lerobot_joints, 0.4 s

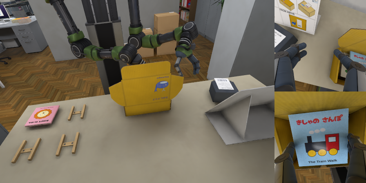R joints -52 11 88 17 -61 134, 412 207 87, 22 -1 -98, -1 -100 1, 126, tips 0 -78 144, 12 76 146, -12 77 145. L joints 56 -7 116 61 -108 53, 421 440 182, 64 7 -76, 20 -98 8, 73, tips 0 46 146, 12 -45 146, -12 -44 147. Torso joints 685. Base. Camera 1065 124 595, -79 5 -61, 12 99 -8
{"right_j1.pos": -51.8, "right_j2.pos": 11.3, "right_j3.pos": 88.1, "right_j4.pos": 17.0, "right_j5.pos": -61.3, "right_j6.pos": 134.5, "right_grip.pos": 100, "right_thumb_x.pos": 0.0, "right_thumb_y.pos": -77.6, "right_thumb_z.pos": 144.1, "right_index_x.pos": 11.5, "right_index_y.pos": 76.3, "right_index_z.pos": 145.5, "right_middle_x.pos": -11.5, "right_middle_y.pos": 77.3, "right_middle_z.pos": 144.7, "left_j1.pos": 56.2, "left_j2.pos": -6.9, "left_j3.pos": 116.1, "left_j4.pos": 61.2, "left_j5.pos": -107.7, "left_j6.pos": 52.7, "left_grip.pos": 58, "left_thumb_x.pos": 0.0, "left_thumb_y.pos": 45.6, "left_thumb_z.pos": 145.5, "left_index_x.pos": 11.5, "left_index_y.pos": -44.5, "left_index_z.pos": 146.3, "left_middle_x.pos": -11.5, "left_middle_y.pos": -44.1, "left_middle_z.pos": 146.8, "t1.pos": 685.3, "forward.pos": 0.0, "left.pos": 0.0, "turn_left.pos": 0.0}

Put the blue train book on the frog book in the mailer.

{"right_j1.pos": -51.4, "right_j2.pos": 11.7, "right_j3.pos": 79.2, "right_j4.pos": 19.3, "right_j5.pos": -53.5, "right_j6.pos": 131.0, "right_grip.pos": 97, "right_thumb_x.pos": 0.0, "right_thumb_y.pos": -60.2, "right_thumb_z.pos": 150.3, "right_index_x.pos": 11.5, "right_index_y.pos": 59.6, "right_index_z.pos": 151.1, "right_middle_x.pos": -11.5, "right_middle_y.pos": 64.4, "right_middle_z.pos": 149.5, "left_j1.pos": 56.2, "left_j2.pos": -6.9, "left_j3.pos": 116.1, "left_j4.pos": 61.2, "left_j5.pos": -107.7, "left_j6.pos": 52.7, "left_grip.pos": 58, "left_thumb_x.pos": 0.0, "left_thumb_y.pos": 45.0, "left_thumb_z.pos": 145.5, "left_index_x.pos": 11.5, "left_index_y.pos": -44.1, "left_index_z.pos": 146.3, "left_middle_x.pos": -11.5, "left_middle_y.pos": -44.0, "left_middle_z.pos": 146.9, "t1.pos": 685.4, "forward.pos": -0.2, "left.pos": 0.2, "turn_left.pos": 0.0}
